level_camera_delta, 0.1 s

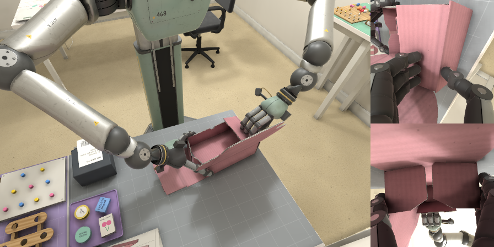R 33 638 393, 74 57 36, -43 -1 90, 126, tips 0 -82 142, 23 77 145, 0 79 144, -23 76 145. L 221 604 463, -61 73 -32, 64 69 35, 31, tips 0 23 143, 23 -26 146, 0 -26 146, -23 -26 146. Base. Camera 686, -2 77 64, 100 2 0

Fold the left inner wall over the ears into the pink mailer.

R502500501500499500500t500503501i500501499m500497501r500499500 L497507499510500482508t500507502i500498501m500498501r500498501 B500500500
